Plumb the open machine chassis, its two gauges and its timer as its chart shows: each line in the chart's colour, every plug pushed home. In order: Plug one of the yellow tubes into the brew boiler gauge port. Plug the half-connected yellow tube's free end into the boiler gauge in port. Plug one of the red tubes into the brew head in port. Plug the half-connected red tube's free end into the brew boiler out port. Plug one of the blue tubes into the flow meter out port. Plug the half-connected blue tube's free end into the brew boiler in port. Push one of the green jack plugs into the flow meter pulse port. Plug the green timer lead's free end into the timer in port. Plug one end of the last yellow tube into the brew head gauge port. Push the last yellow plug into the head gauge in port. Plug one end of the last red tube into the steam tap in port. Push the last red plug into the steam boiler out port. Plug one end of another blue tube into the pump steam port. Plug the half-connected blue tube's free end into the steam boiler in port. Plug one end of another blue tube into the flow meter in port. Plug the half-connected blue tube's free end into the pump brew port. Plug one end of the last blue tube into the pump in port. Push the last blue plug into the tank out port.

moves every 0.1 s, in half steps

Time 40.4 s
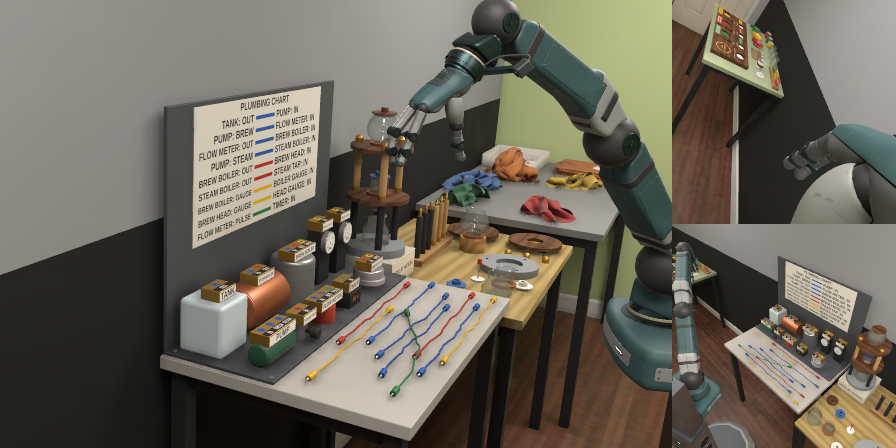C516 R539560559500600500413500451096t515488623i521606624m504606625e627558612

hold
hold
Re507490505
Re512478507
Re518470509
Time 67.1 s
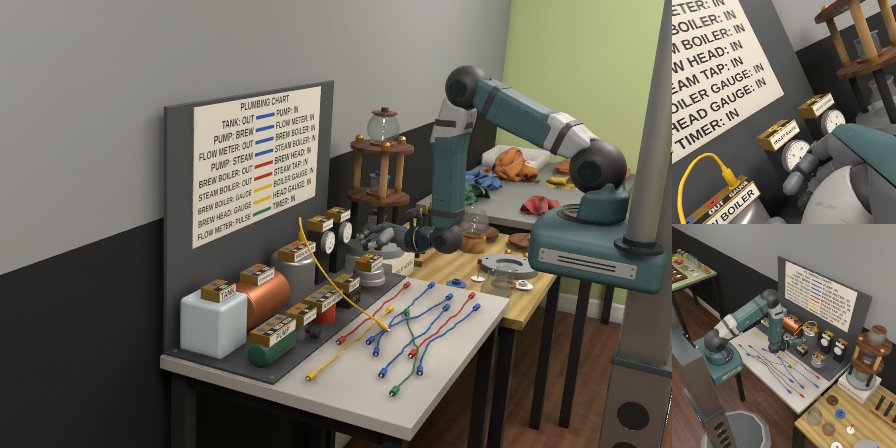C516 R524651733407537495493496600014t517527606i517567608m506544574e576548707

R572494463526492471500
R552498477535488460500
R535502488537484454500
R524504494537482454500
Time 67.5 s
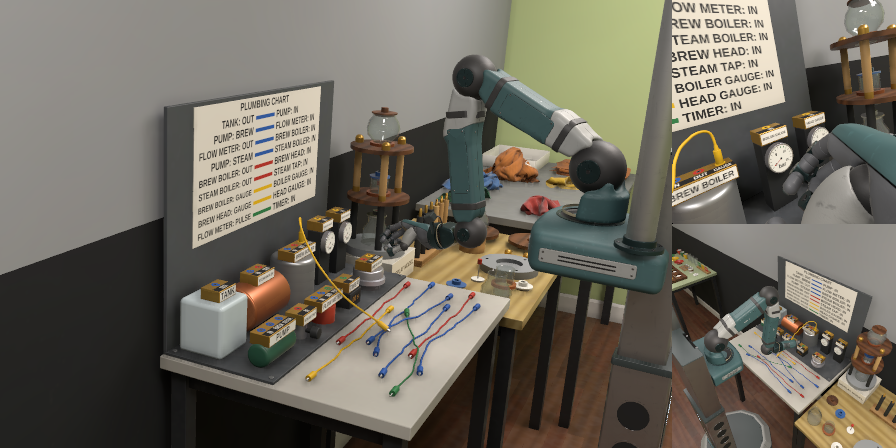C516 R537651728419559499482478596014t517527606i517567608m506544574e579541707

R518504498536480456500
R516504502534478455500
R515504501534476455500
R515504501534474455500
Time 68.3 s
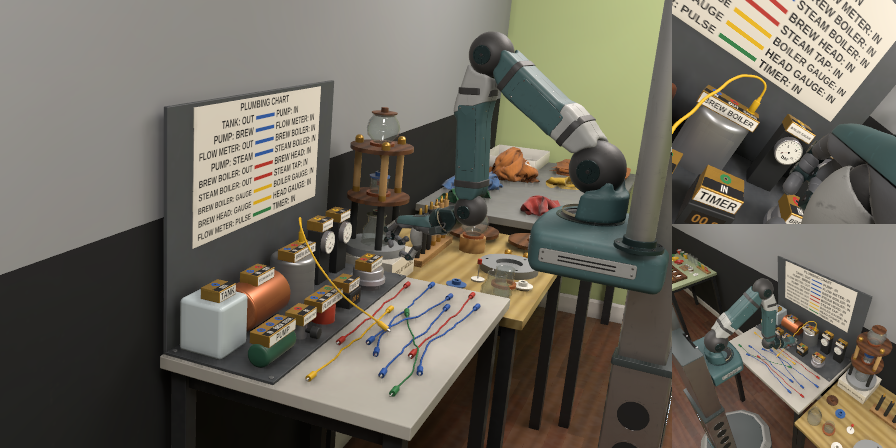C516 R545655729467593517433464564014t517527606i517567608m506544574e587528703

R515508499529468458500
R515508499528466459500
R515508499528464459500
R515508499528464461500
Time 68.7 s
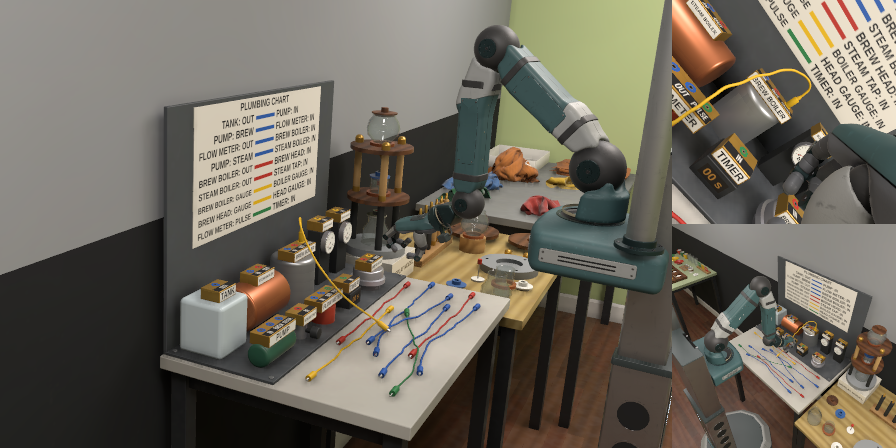C516 R549656729489594532411476538014t517527606i517567608m506544574e589525700

R515508499526464465500
R515508501523468468500
R513508501519472473500
R509506499514478480500
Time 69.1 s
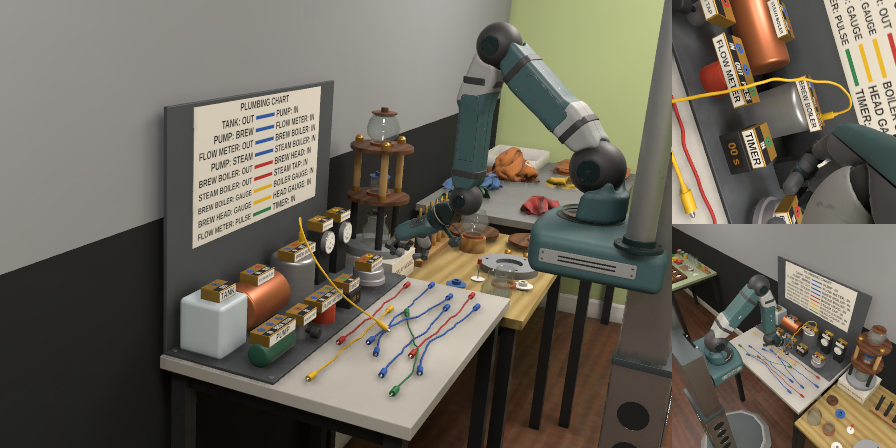C516 R553658730501589546401494514014t517527606i517567608m506544574e589524699

R506504500509486486500
R504500501505492493500
hold
R500500500
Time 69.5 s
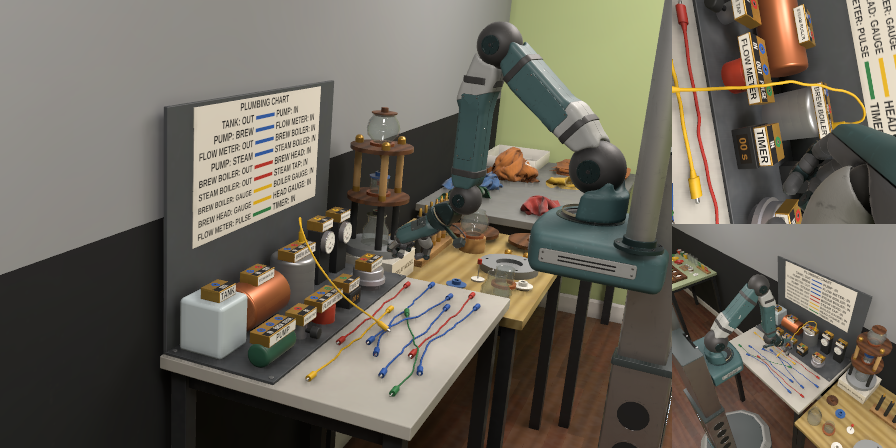C516 R554658730503586550400500506014t517527606i517567608m506544574e589523699

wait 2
B500500502
B500500507
B500500514
B500500523
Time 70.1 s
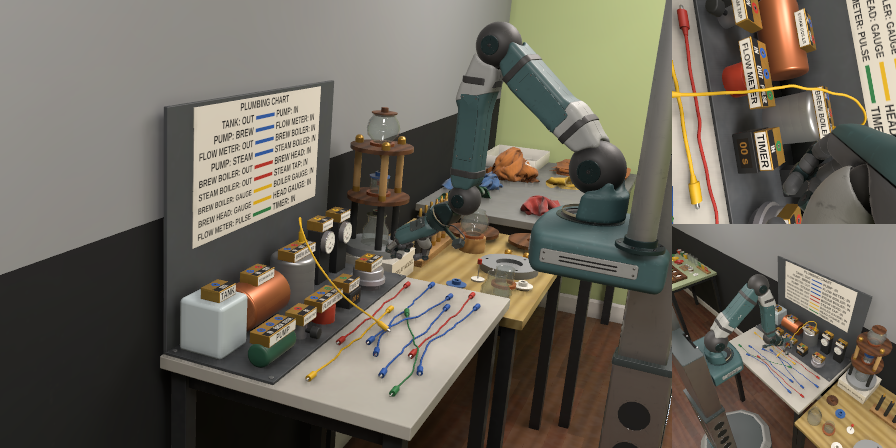C516 R552658728502587550400500504014t517527606i517567608m506544574e589523698

R501500498 B500500531
B500500539
B500500546
R498500499 B500500552
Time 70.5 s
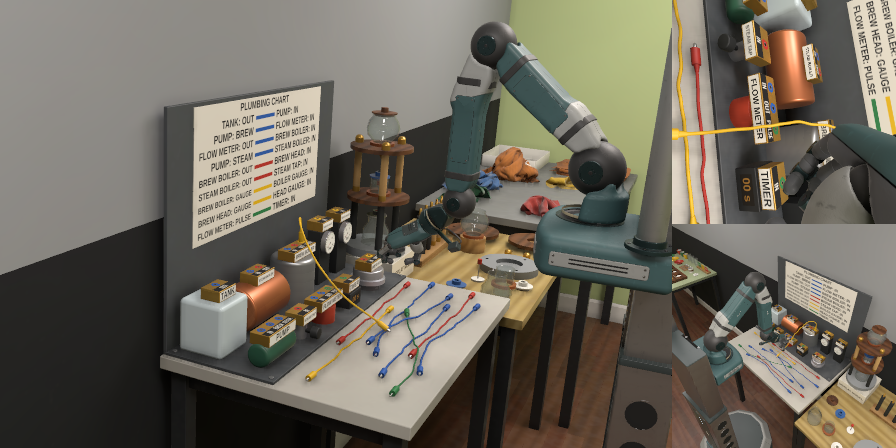C516 R545658717497587550400500494014t517527606i517567608m506544574e584523691

B500500558
B500500564
B500500570
B500500574
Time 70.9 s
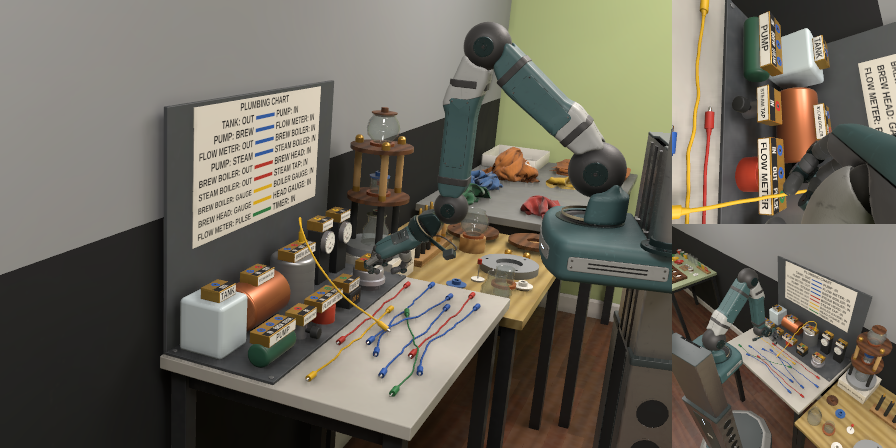C516 R536658697488587548403500476014t517527606i517567608m506544574e579523678

B500500578
R501500498 B500500581
B500500584
B500500586
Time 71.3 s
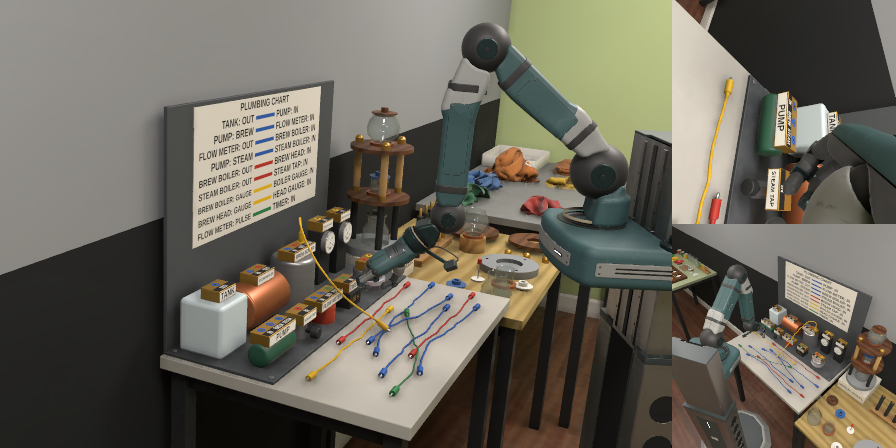C516 R529658668477587544411500454014t517527606i517567608m506544574e575523660

B500500588
B500500588
B500500588
B500500587
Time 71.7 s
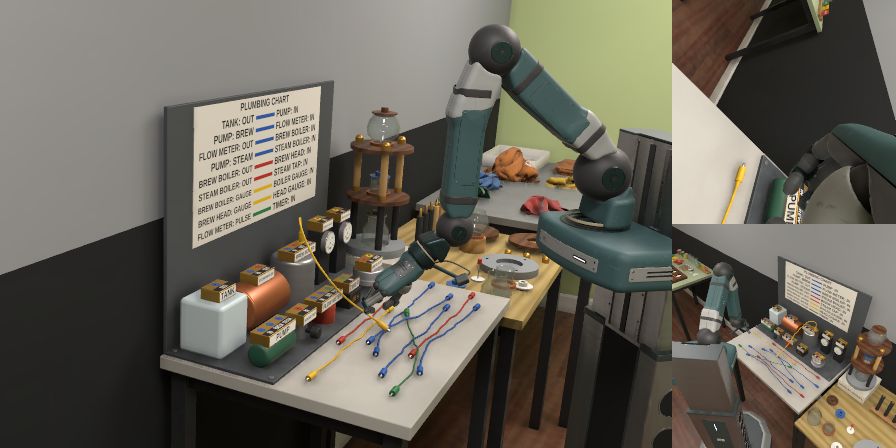C516 R530658637466587537425500433014t517527606i517567608m506544574e576523640

B500500585
B500500583
B500500580
B500500576
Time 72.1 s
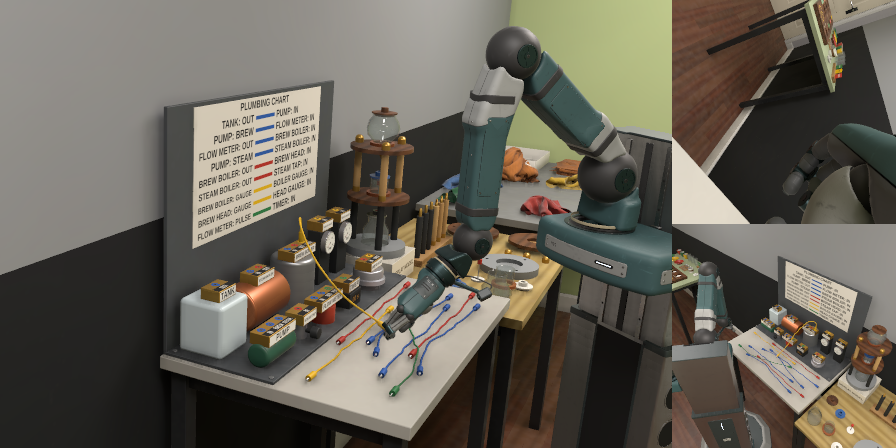C516 R537658608459587528444500417014t517527606i517567608m506544574e582523623

B500500571
B500500566
B500500560
B500500555
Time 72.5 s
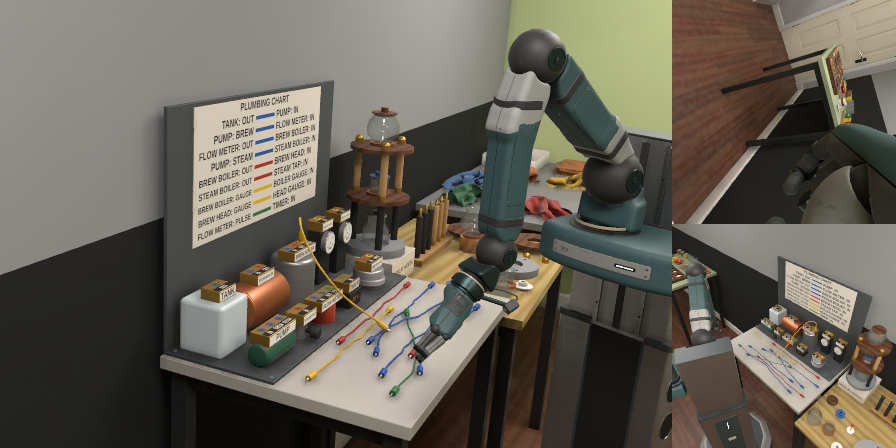C516 R549658586454587519461500408014t517527606i517567608m506544574e589523609

B500500548
R499498502 B500500541
B500500533
B500500526
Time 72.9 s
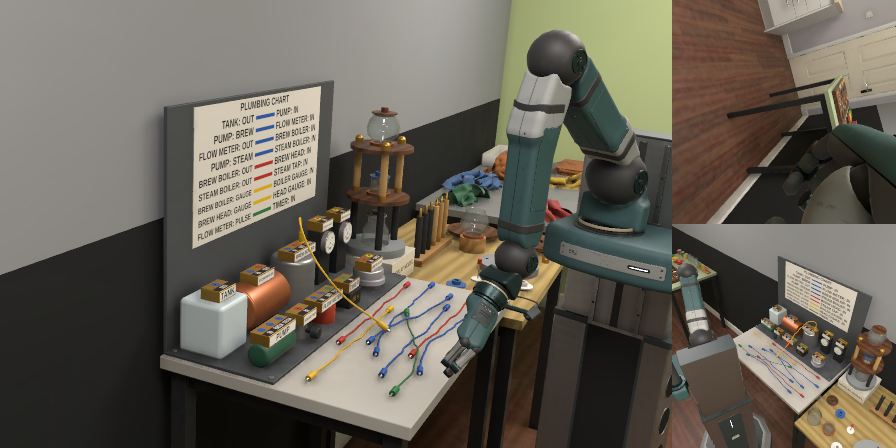C516 R558658574452587514472500404014t517527606i517567608m506544574e595523602

B500500518
B500500510
R497500501 B498500503
B490500500
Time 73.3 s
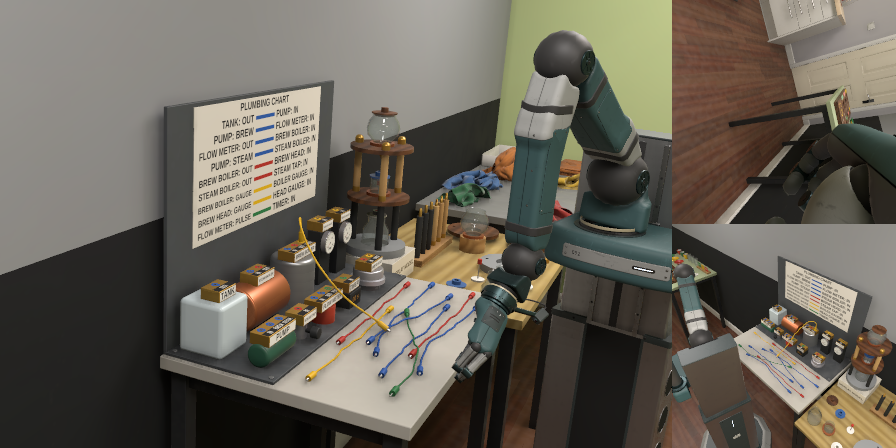C516 R560658571451587512475500403014t517527606i517567608m506544574e597523600

B478500499
R503498503500500500500 B465500499
B454500499
B444500499
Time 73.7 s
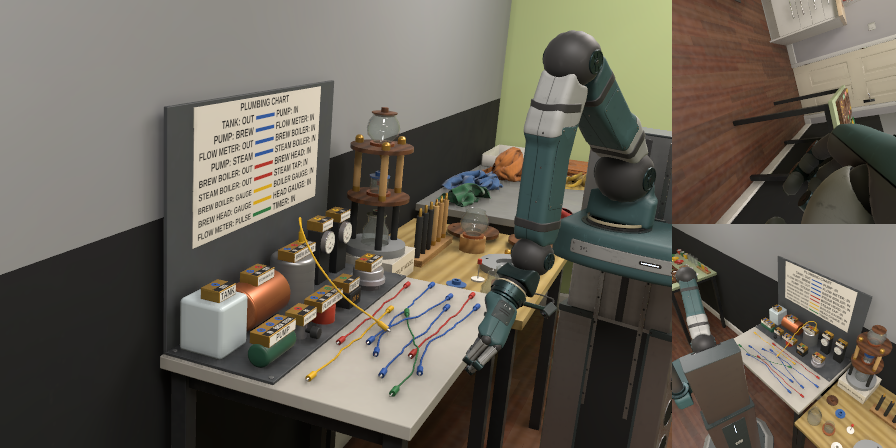C516 R568658581452587512475500403014t517527606i517567608m506544574e605523611

B438500499
B434500499
B432500499
B432500499
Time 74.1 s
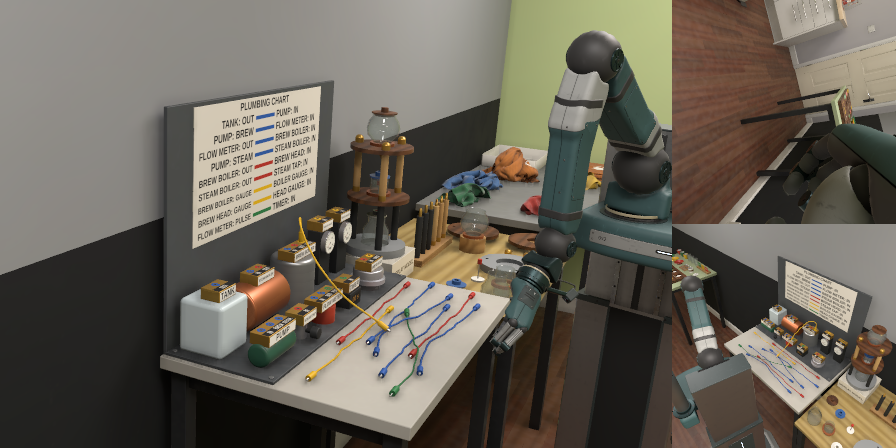C516 R584658603451587512475500403014t517527606i517567608m506544574e621523632

B436500499
B442500499
B450500499
R499502497 B460500499
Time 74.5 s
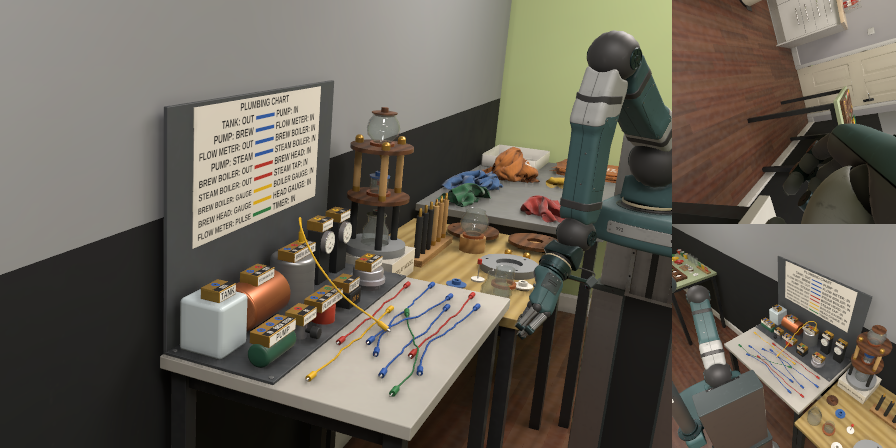C516 R600658622451587512475500403014t517527606i517567608m506544574e637523651

B472500500
B485500500
B495500497
B500500489
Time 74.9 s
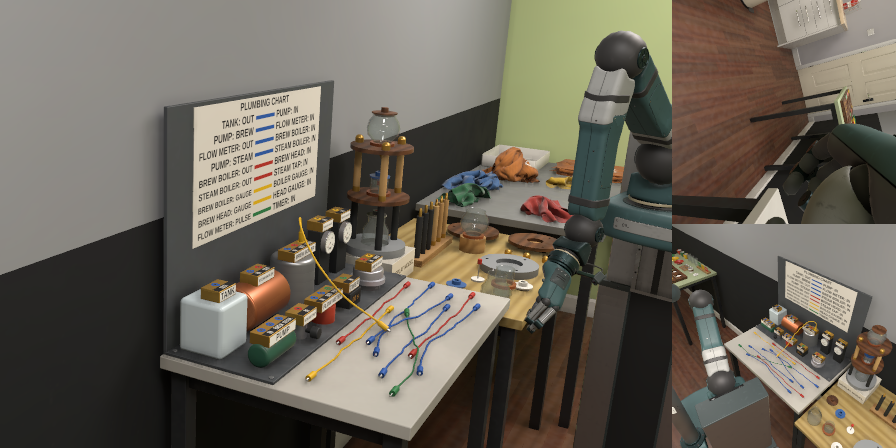C516 R604658629451587512475500403014t517527606i517567608m506544574e641523657

B501500476
B500500462
R499500502 B500500450
R497500501 B500500440
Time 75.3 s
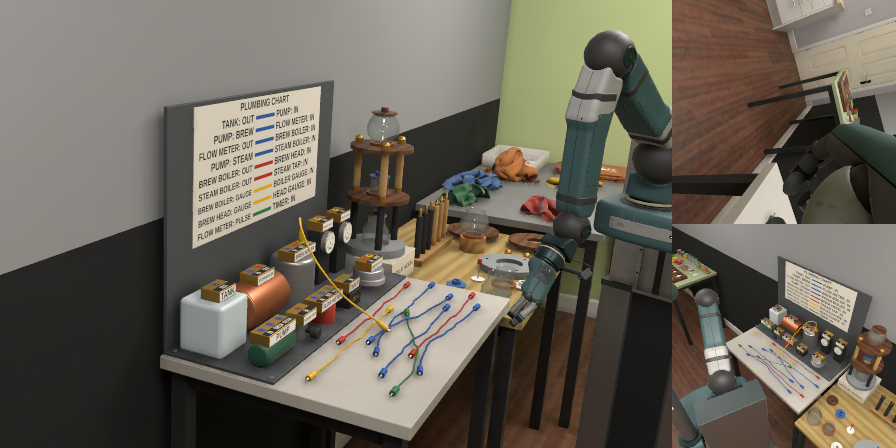C516 R597658638453587517465500406014t517527606i517567608m506544574e636523663

B500500432
R499500502 B500500425
B500500421
B500500420
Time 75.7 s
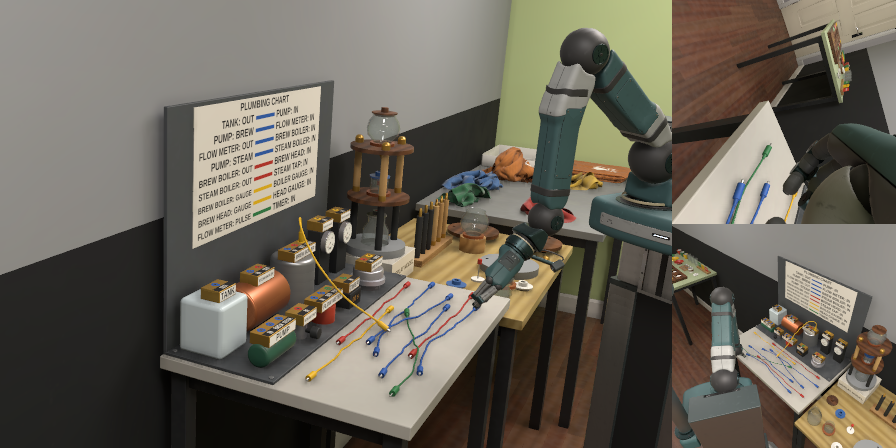C516 R583658661458587527446500416014t517527606i517567608m506544574e627523677

B500500421
B500500424
B500500428
B500500436
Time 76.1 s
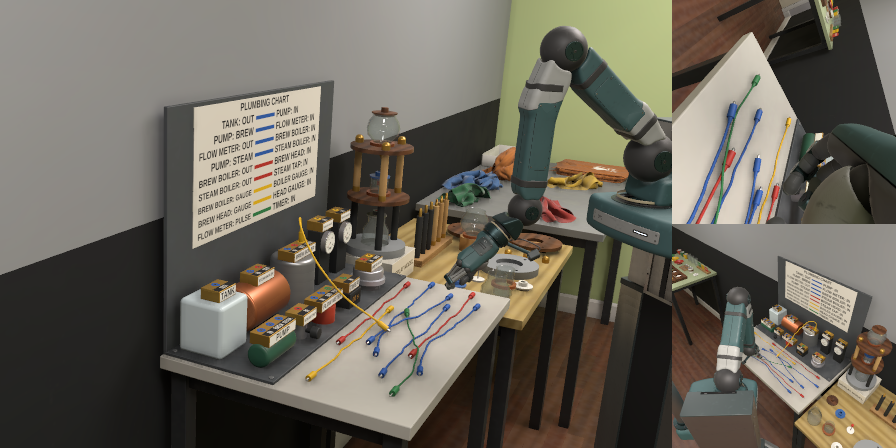C516 R575658687465587535429500429014t517527606i517567608m506544574e622523693

B500500445
B500500456
B500500468
R500500500 B500500481
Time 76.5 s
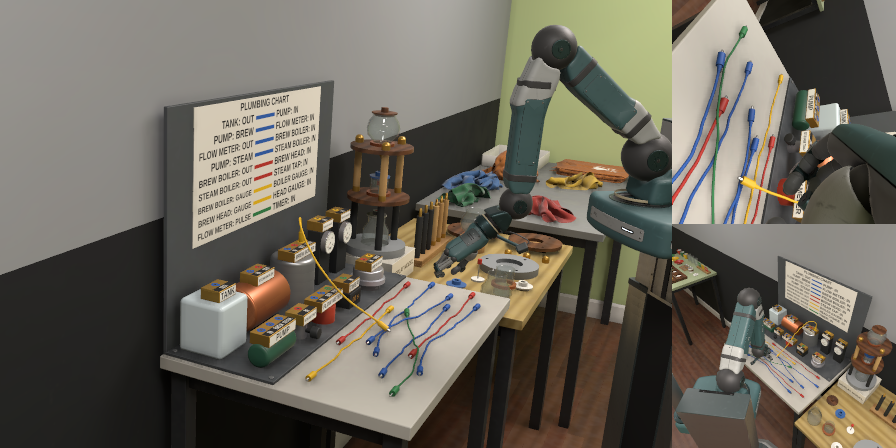C516 R573658704470587540420500440014t517527606i517567608m506544574e620523703

R501500498
hold
hold
hold
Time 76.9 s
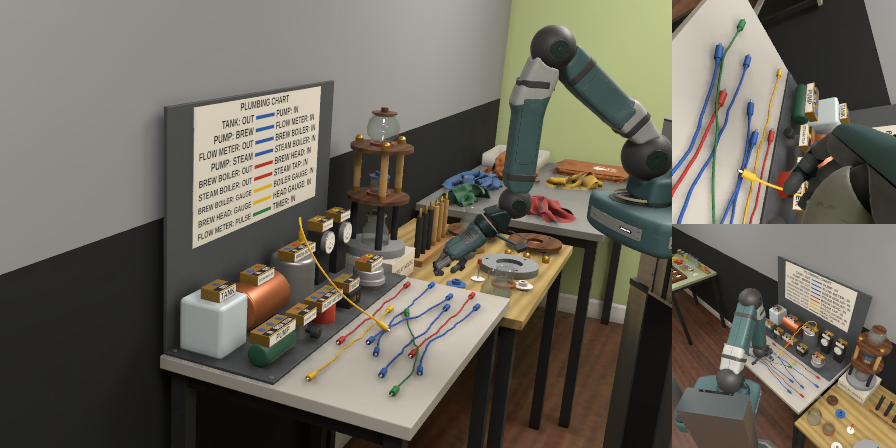C516 R573658705470587540420500440014t517527606i517567608m506544574e620523704

R487508499
R472516500502498501500
R451530500503496503500
R434540500505496504500
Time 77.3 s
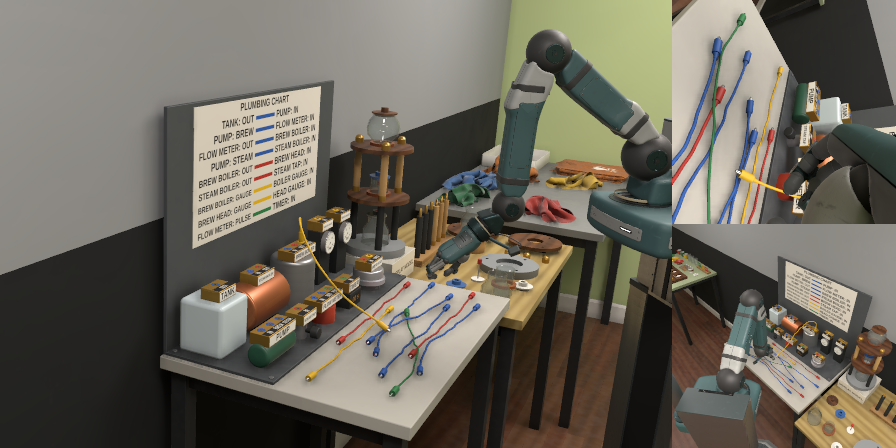C516 R568662705469586541420500440014t517527606i517567608m506544574e617527704

R419548499507494505500
R410552500506494507500
R408554499506494507500
R412554501506496507500
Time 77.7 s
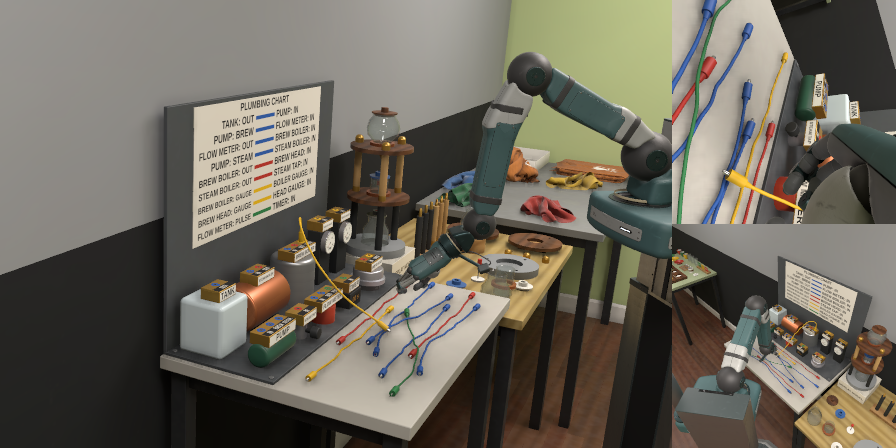C516 R550672705464583543423500437014t517527606i517567608m506544574e608540704

R423550499505496504500
R439548498505496504500
R456548498
R471548497501498503500
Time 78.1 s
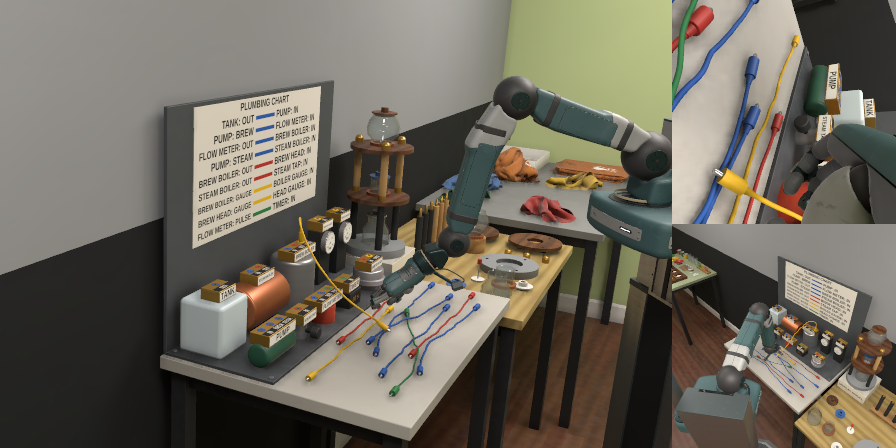C516 R536683706461580545424500435014t517527606i517567608m506544574e602554704

R485538499
R496526499
R501514498
hold
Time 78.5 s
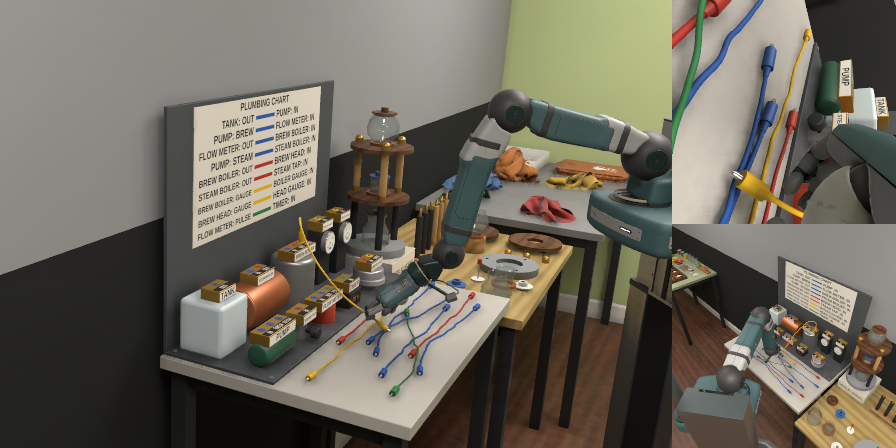C516 R534689705461580545424500434014t517527606i517567608m506544574e600560704

hold
hold
R501502496498502499500t500502500i500498499
R503504493495504496500t501508497i501492496m500500498
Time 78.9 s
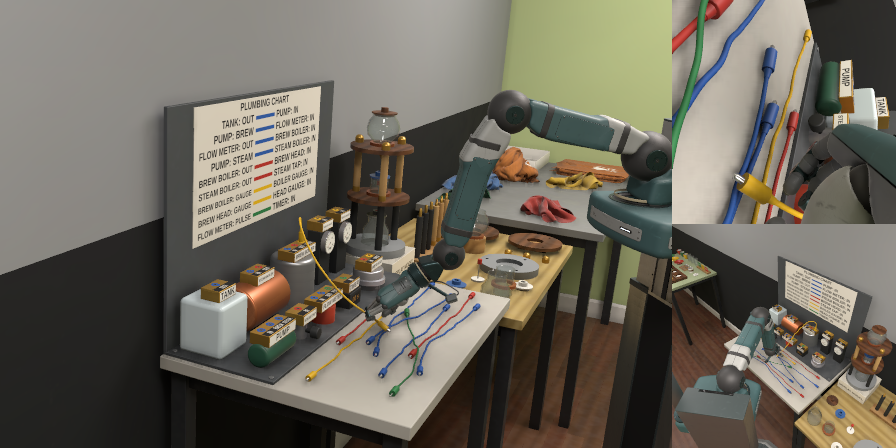C516 R535689705461581545424500435012t517528606i518566607m506544574e600560704

R506506490490506492500t500503499i500497499m500499500
R507508488489508489500t501509497i502491497m500500498
R506512490490508492500t500500501i500499501m500500501
R505516491493506495500t501507498i501492497m500500498
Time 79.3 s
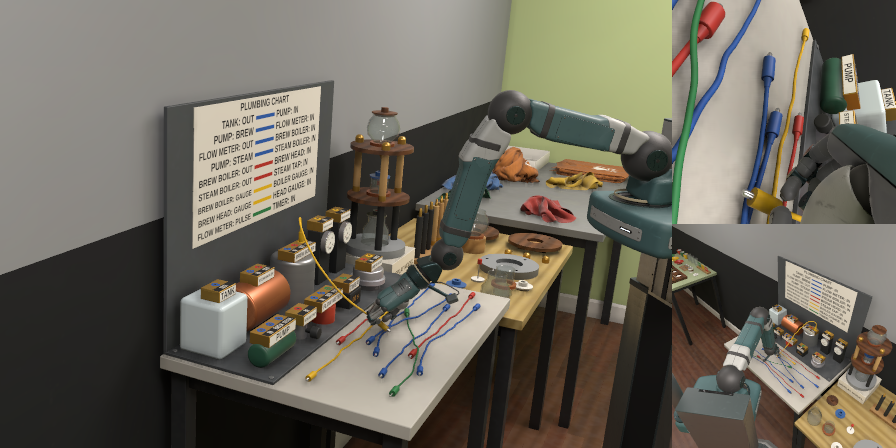C516 R536691703468586541421500439002t518534604i519559605m506543573e600560703

R501518496497504497500t500496503i499505503m500500502
R501516498t500496502
R500512500t500494503i499507503
R500506500500500500500
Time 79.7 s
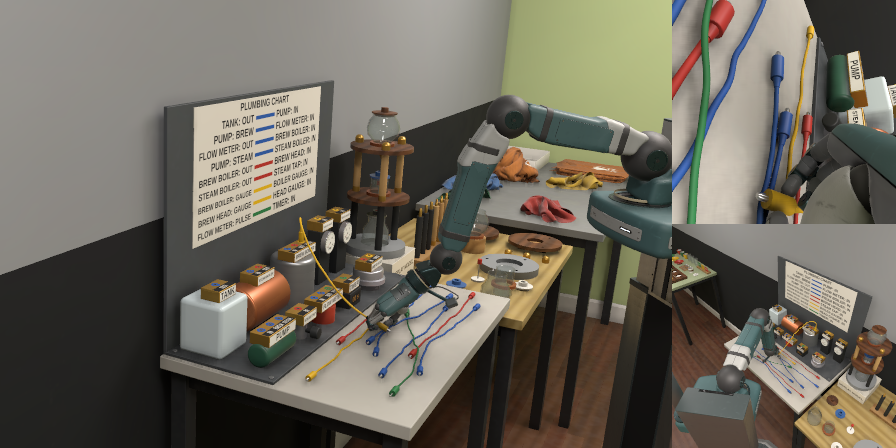C516 R536694702470586540420500440008t518531607i518564608m506543574e600563703

Rt500499500i500501500
hold
Rt500505500i500495500
Rt500505500
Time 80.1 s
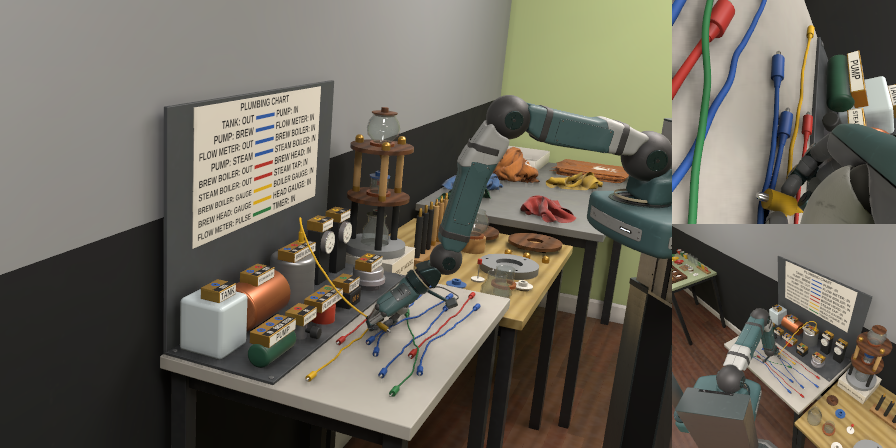C516 R536694702470586540420500440006t518532607i518562608m506543574e600563703

Ri500495500
Rt500499499i500499499
Rt500501498i501497498m500500498
Rt500503497i501495497m500500497
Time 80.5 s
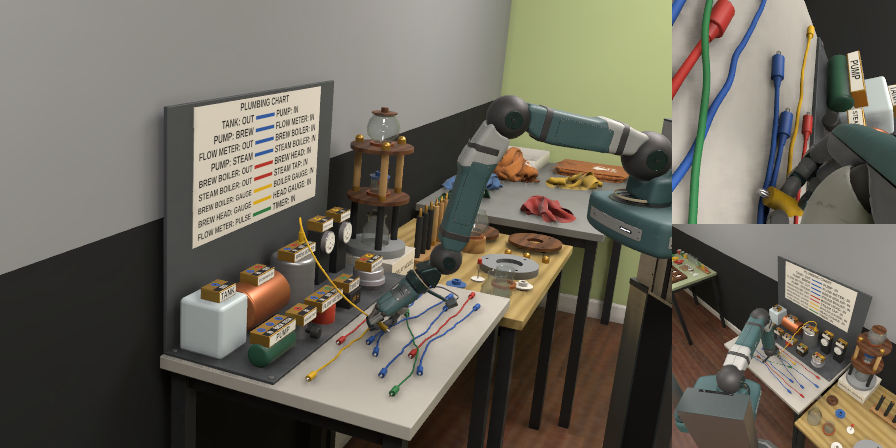C516 R536694702470586540420500440004t518533606i518560608m506543573e600563703

Rt501504498m500500497
R500500500496504499500t501505498i501495498m500500497
R499500502493508497500m500500497
R499500504486516492500t500505499m500500497
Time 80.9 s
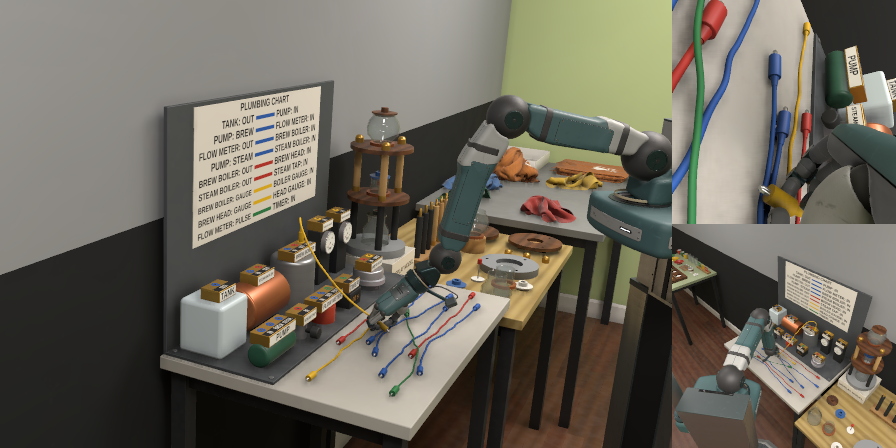C516 R536694702473588538418499443002t518534605i519559607m506543569e600563703

R499500504482522491500i501495498m500500497
R499502504478526490500m500500497
R499502504476528489500t500505498m500500497
R499502504476530489500
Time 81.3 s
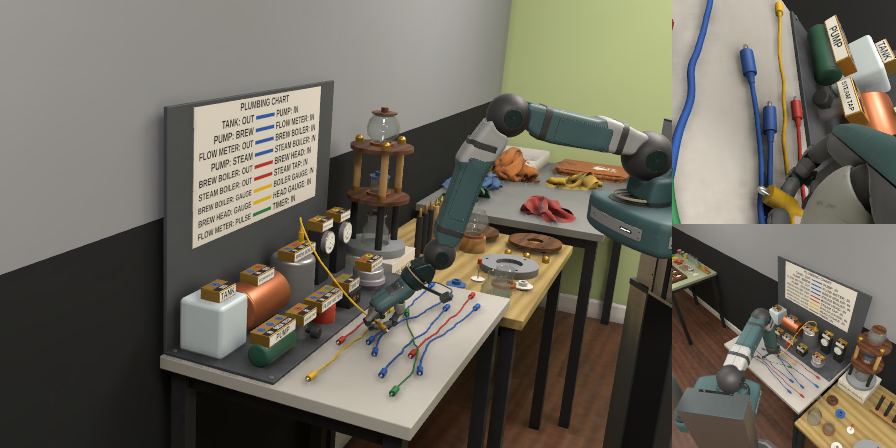C516 R536695703486595527409498460002t518534606i519559608m507543565e600562704

R499502504476530491500m500501497
R499502504477530493500
R499504504477530493500
R499504504477532493500
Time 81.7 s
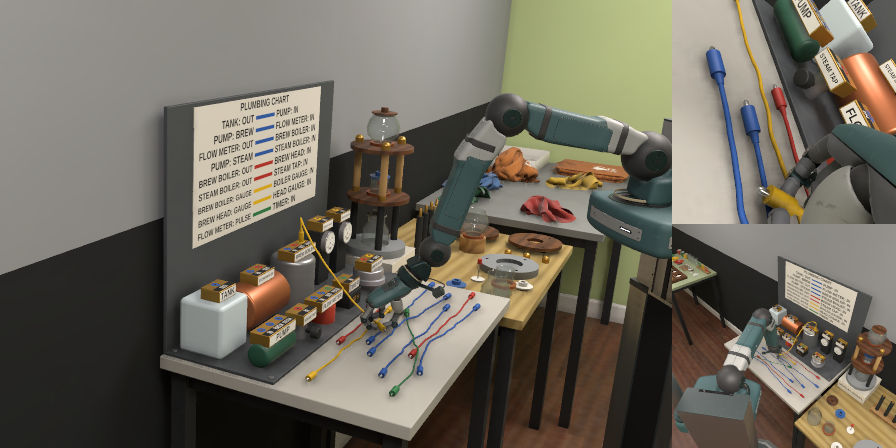C516 R537696703496599513402498481003t518534606i519559608m507544563e600562706

R499502504476532495500
R499502504477532498500
R499502504477532500500
R499502504476532502500
